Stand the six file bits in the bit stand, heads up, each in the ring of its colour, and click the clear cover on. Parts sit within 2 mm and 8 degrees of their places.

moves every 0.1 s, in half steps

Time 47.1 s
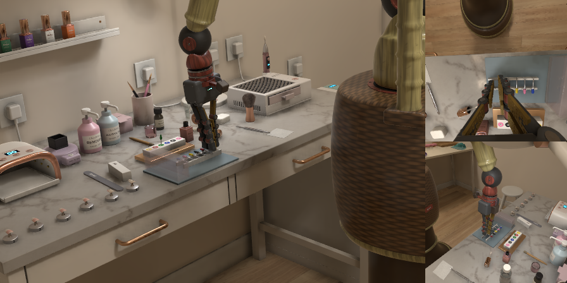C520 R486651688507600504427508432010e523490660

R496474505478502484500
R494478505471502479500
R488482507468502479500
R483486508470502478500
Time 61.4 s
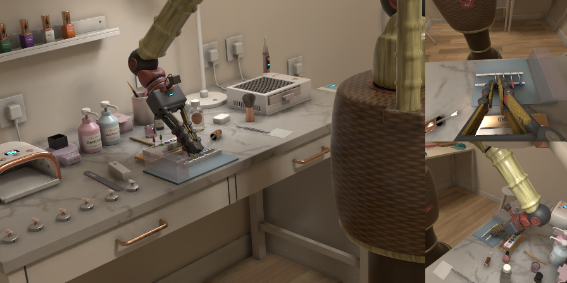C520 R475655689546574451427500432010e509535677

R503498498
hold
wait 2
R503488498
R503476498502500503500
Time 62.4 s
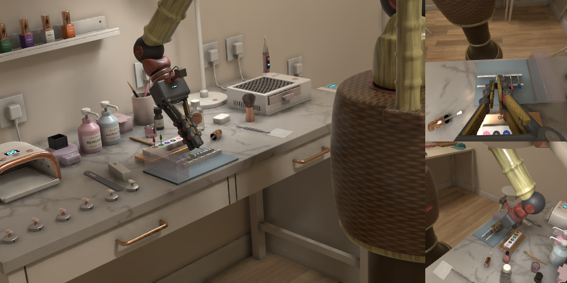C520 R476650688537584460427500432006e512518673

R500472503531500527500
R496472505531500527500
R493472508530498525500
R493472511530498525500
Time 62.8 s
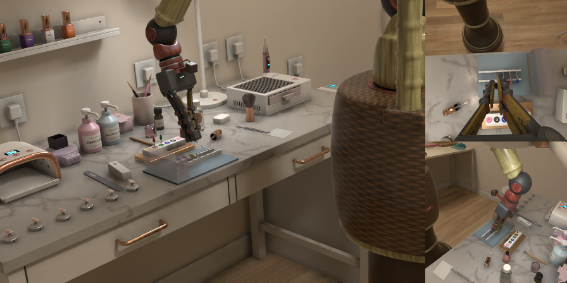C520 R475645689521596479427501432006e519500666

R491472515530500525500
R489472516529500528500
R486476518526500530500
R485478519524500532500
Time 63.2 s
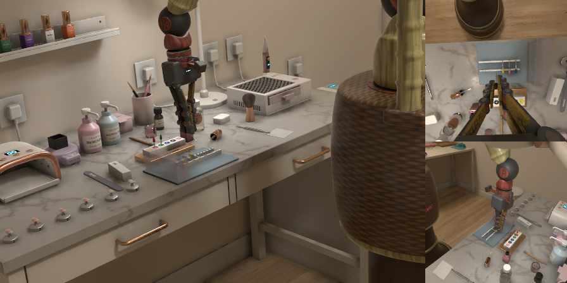C520 R472641692502600498427500432006e525488660

R484482525523500533500
R484484525521498534500
R484490525520498532500
R484492525522498531500
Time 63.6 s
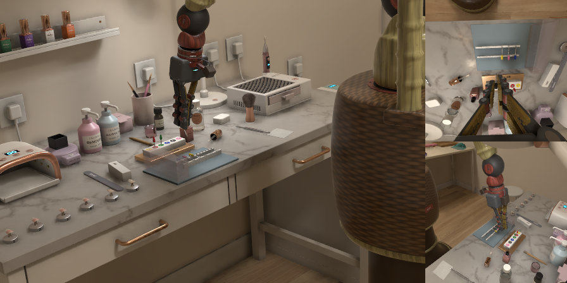C520 R469638696482598511428495431006e531483657

R484498522523498533500
R485502519523496533500
R489508516524496532500
R488508517528500529500
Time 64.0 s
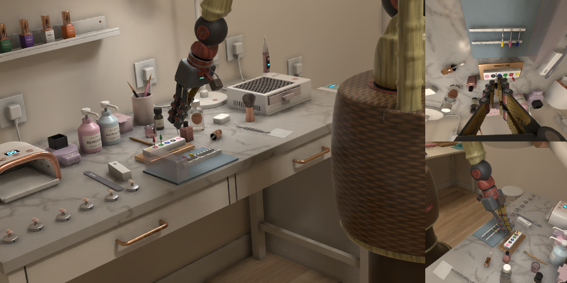C520 R464639700458587527432490428006e532485657

R493512513531504524500
R493514511533506520500
R493518508534510514500
R495518506530512510500
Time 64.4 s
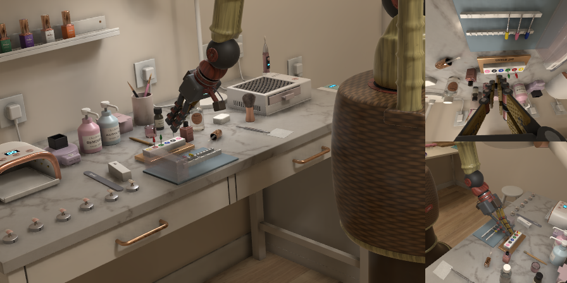C520 R462642703448572546430495429006e527492655

R498512504521510504500
hold
hold
hold
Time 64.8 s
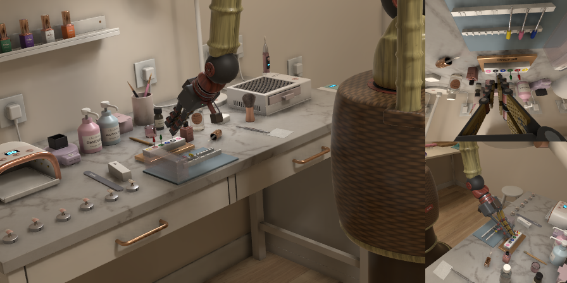C520 R462644703449567554427500432006e523497653

hold
R502500503
hold
R504502505
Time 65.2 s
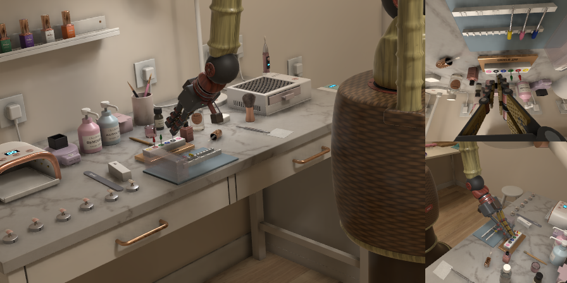C520 R462644703449567554427500432006e522497653

R504502502
R504506502
R503508500
R503512500
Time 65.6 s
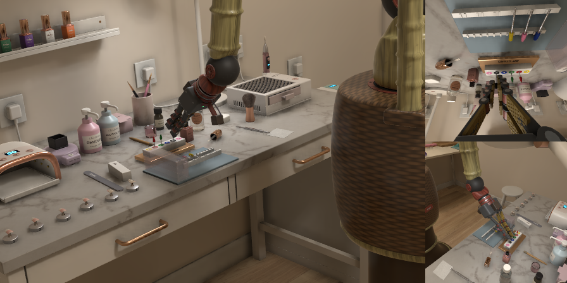C520 R462646704449567554427500432006e522499654

R502512499
R503512500
R503508500
R504504499
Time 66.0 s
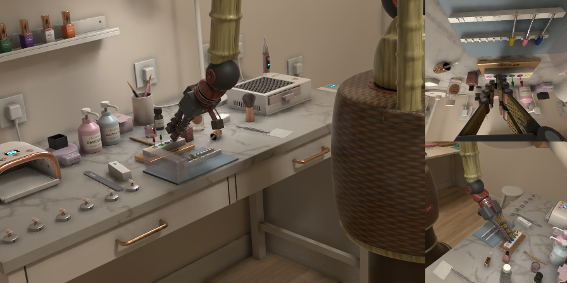C520 R462648704449567554427500432007e521501654

R504502499
hold
hold
R503498500500500500504
hold
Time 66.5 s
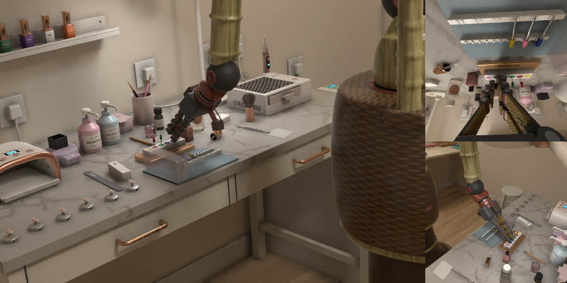C520 R462649703449567554427500432006e520501654

hold
hold
hold
hold
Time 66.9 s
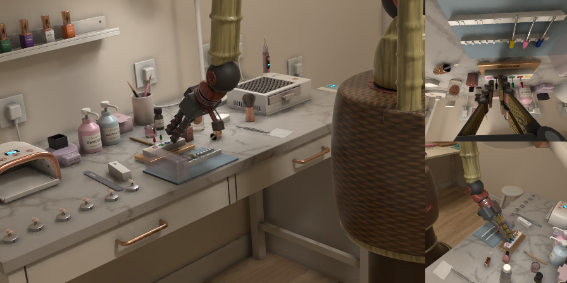C520 R462649703449567554427500432010e520502654

R503494500
R508484494
R513476490496500498500
R511472491485496494500
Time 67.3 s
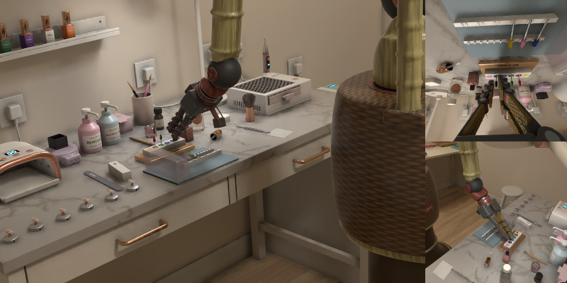C520 R463646702450568553427500431010e522499653

R506476495474494490500
R506478498466490486500
R505480496465490484500
R505478494467492480500
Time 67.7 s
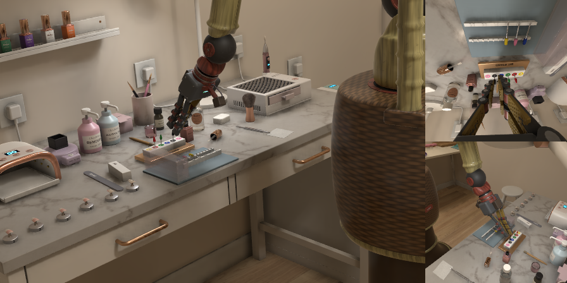C520 R464643701454582534431491428011e529490657

R507480489469498476500
R507478487474502472500
R507480482474502470500
R506484475476502468500
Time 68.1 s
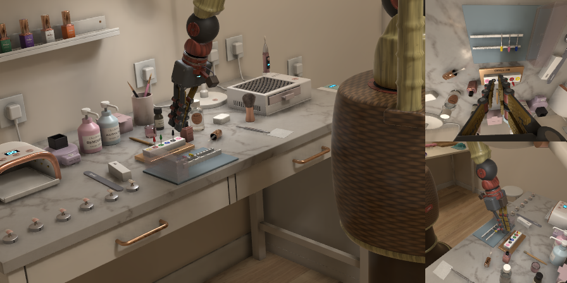C520 R465640698471594518429492430010e531485657

R505488471477502467500
R508494468479502466500
R507496467479502466500
R507502467477502467500
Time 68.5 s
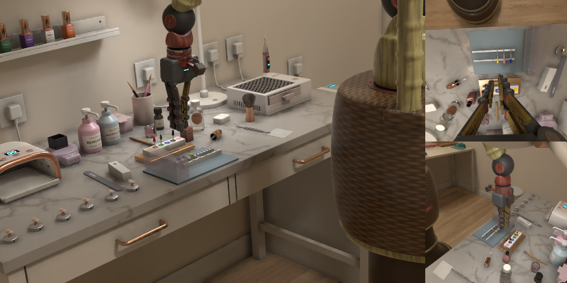C520 R467639692494600504427498432010e527486657

R508506468477500470500
R507510469475500471500
R507514469474500472500
R505516474471500472500
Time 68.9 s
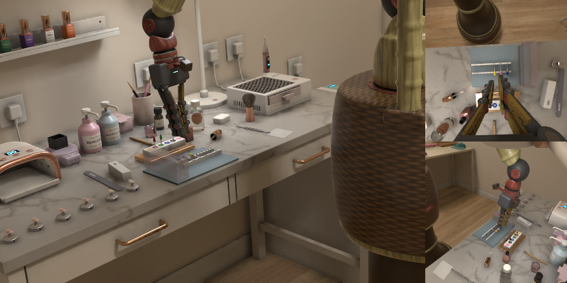C520 R468642686515598487427502432011e520494659

R506520478470500475500
R504520482469500476500
R503522485469500476500
R504522489469500476500
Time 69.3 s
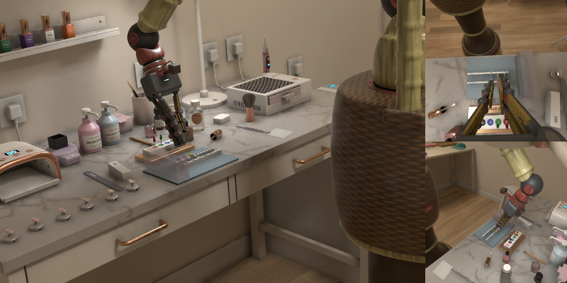C520 R468646682531589467427500432010e512509665

R502524493470502475500
R502526496473502475500
R500528497474500477500
R502518499485500487500
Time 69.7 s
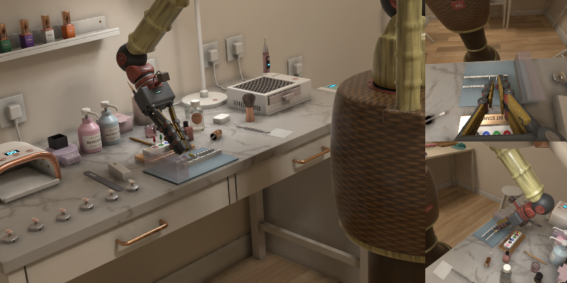C520 R467652681545575452427500432010e507531671

R504506499494500495500
hold
hold
Re492514509
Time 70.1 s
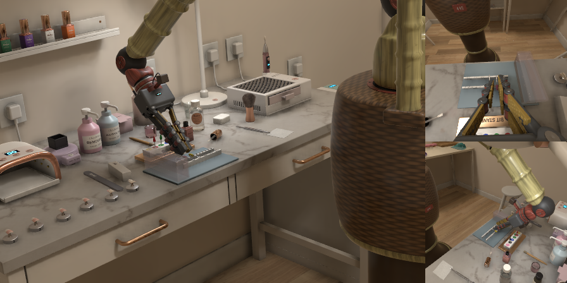C520 R468652681546574451427500432010e506534672

hold
hold
hold
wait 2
R504496499
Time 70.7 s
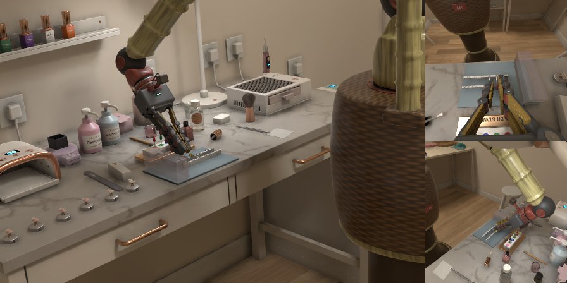C520 R468652681546574451427500432011e506534672

hold
hold
hold
R502504499
R500510497
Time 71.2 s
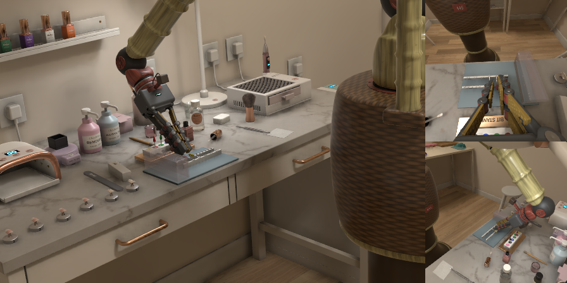C520 R468652681546574451427500432010e506534672

R500512497
R502506499
R503502500
hold
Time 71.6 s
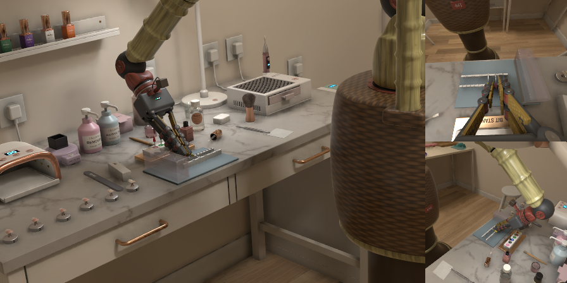C520 R467655681546574451427500432010e505536672

hold
R503496500500500500497
hold
R503496500500500500497
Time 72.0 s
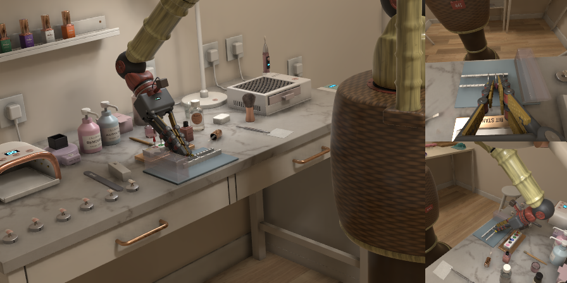C520 R467655681546574451427500432010e505537672

hold
hold
hold
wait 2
R504486499
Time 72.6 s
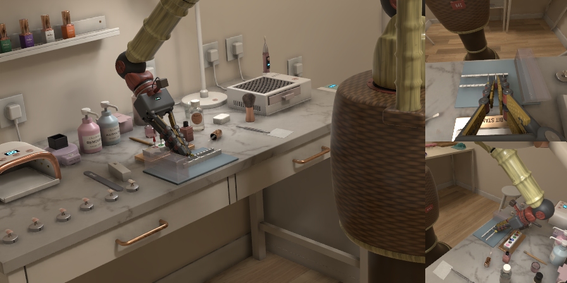C520 R467655681546574451427500432007e505537672

R504476499501500502500
R504470499510500510500
R504474499520500520500
R506474501527500525500
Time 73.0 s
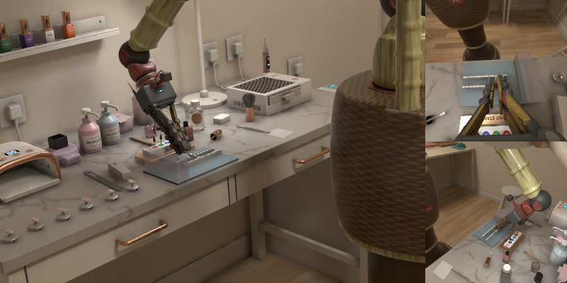C520 R468650681539582458427500432007e507526670

R507474502529500528500
R505474506531500527500
R504472512530498525500
R502472516531498524500
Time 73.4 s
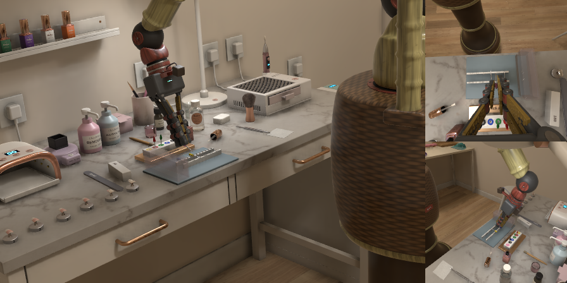C520 R468646682525593474427501432007e514505664

R505472519530500525500
R503472523529500528500
R505472529526500528500
R503474533525500529500
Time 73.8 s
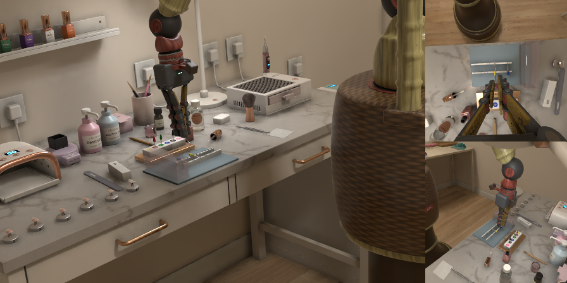C520 R468641687505600495427500432007e522491658

R502478539524500532500
R502484539523500533500
R501484540523498533500
R501488540522498531500
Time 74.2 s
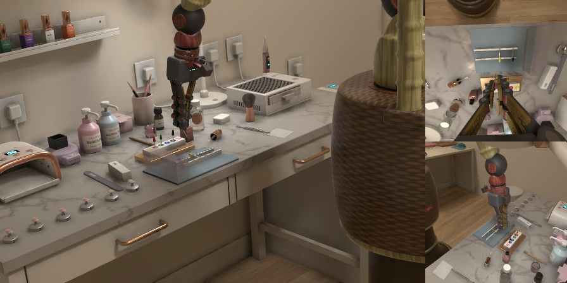C520 R468638695482598511428495431007e529484657

R501494540522498531500
R501498537524498532500
R500502533524498532500
R498506527526498530500
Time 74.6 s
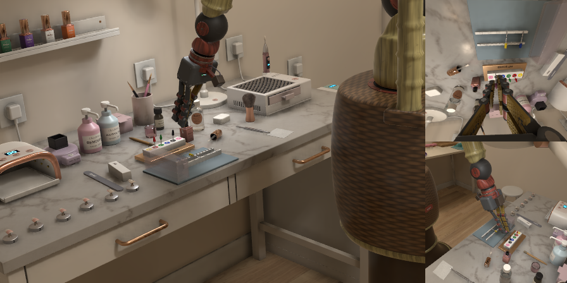C520 R467638702462589525430490429007e533483658

R498510524526500528500
R499512521531502524500
R498514517533506520500
R497518512534510514500
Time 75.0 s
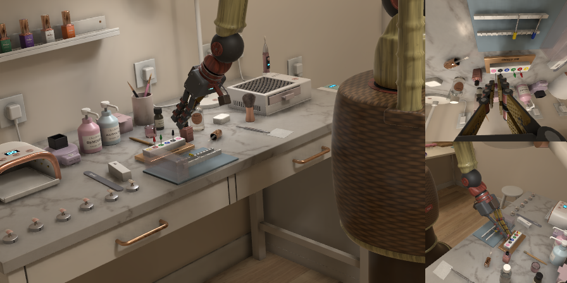C520 R467641706450575543430494429007e531489658

R497520510531512511500
R496514505521508507500
R501506502510504503500
hold
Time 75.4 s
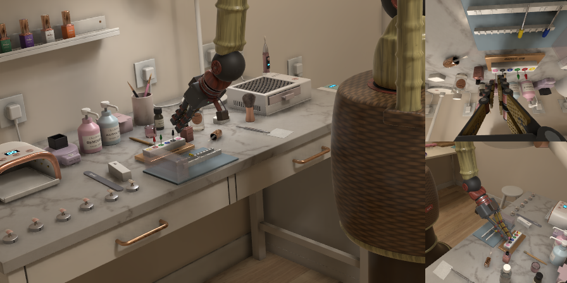C520 R466643707449567554427500432007e525496656

hold
hold
hold
hold
R500498500
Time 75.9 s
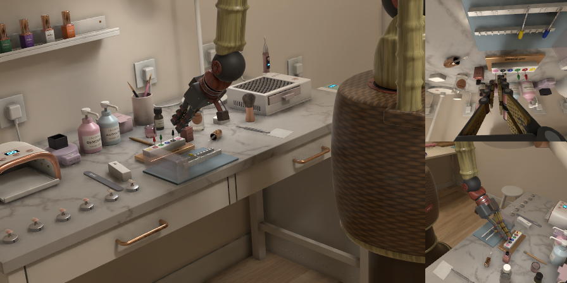C520 R466644707449567554427500432007e525497656

hold
R501498502
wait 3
R503500500
R503504500
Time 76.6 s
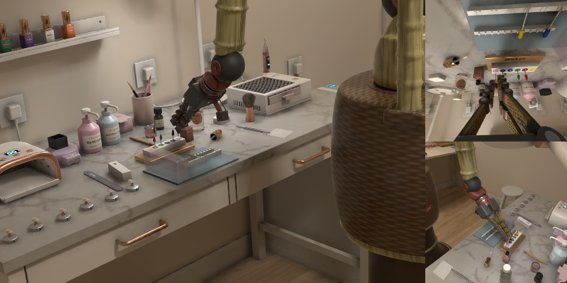C520 R466644707449567554427500432007e525497656

R503508500
R503510500
R503512500
R503512500
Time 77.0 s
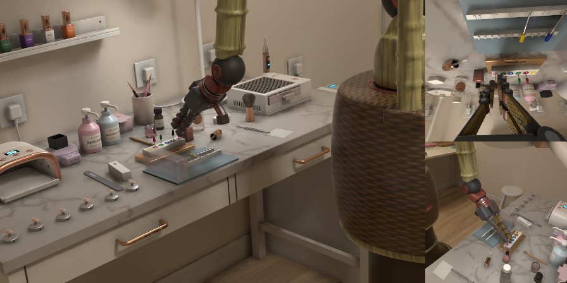C520 R466647707449567554427500432007e524499656

R503510500
R503508500
hold
hold
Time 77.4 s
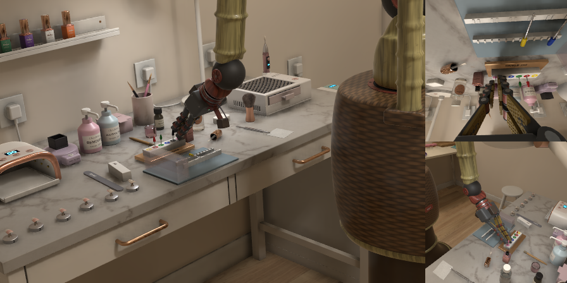C520 R466649707449567554427500432007e523501657

hold
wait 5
R503496500500500500504
hold
R508490497
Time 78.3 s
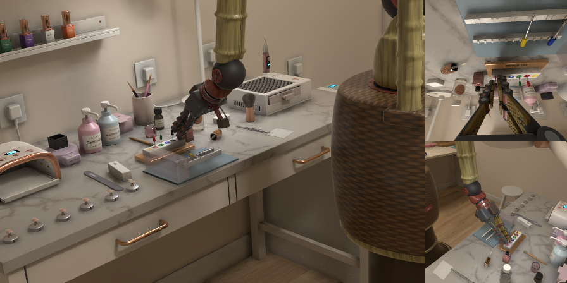C520 R466649707449567554427500432007e523501657

R513480490497500500500
R513472487489498493500
R508472491477494487500
R505474496468492484500
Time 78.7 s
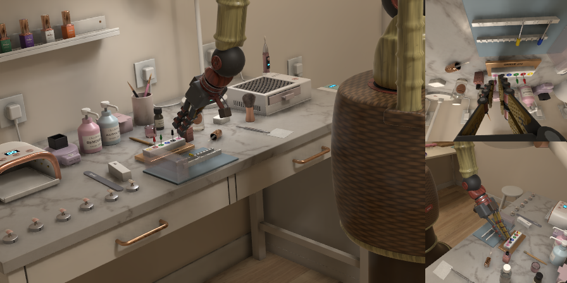C520 R468644704452575546428497430011e527495656

R502476496462490484500
R504476492463494478500
R502476483465496474500
R503478478470500470500
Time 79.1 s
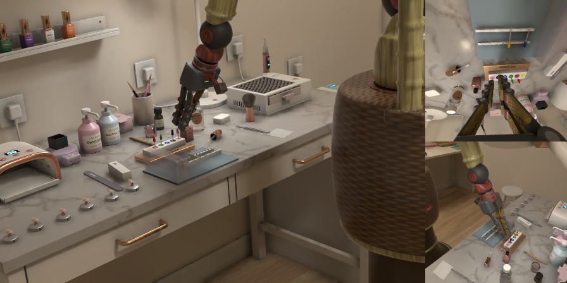C520 R468641703461588527430491429011e533486658

R500482474473502468500
R497486464473502465500
R494488456475502464500
R496494455477502464500
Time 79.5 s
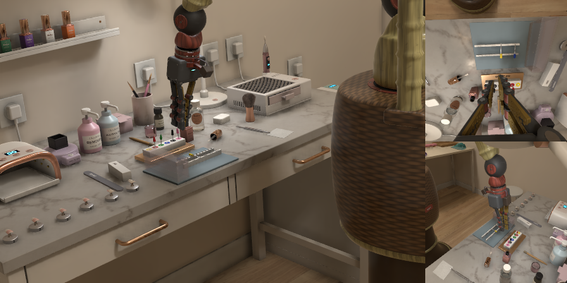C520 R467638695486599509427496431011e530484657

R496500452476502466500
R496506452474500467500
R494508454473500468500
R494514456471500469500
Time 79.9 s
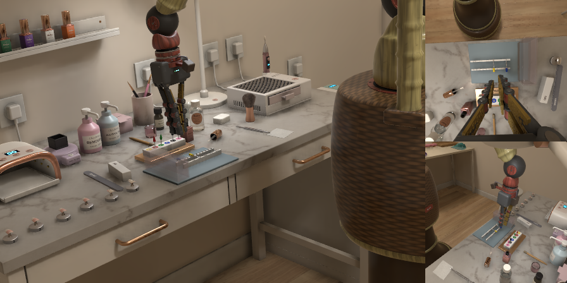C520 R466640686509599492427501432011e522491657

R495518461470500470500
R496520468468500472500
R496522472466500473500
R497524480465502474500
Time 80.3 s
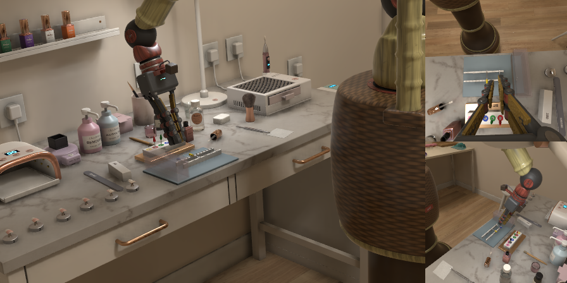C520 R465645680528592472427501431011e513506662

R498526484468502474500
R498526491468502474500
R498530494470500475500
R500526497477500480500
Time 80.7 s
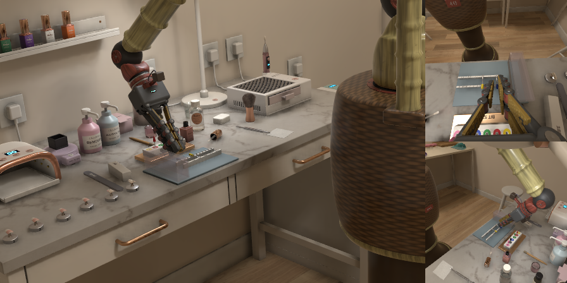C520 R463651678544577453427500432011e506528668

hold
R504500499496502498500
R504494499
R504498499500500500500
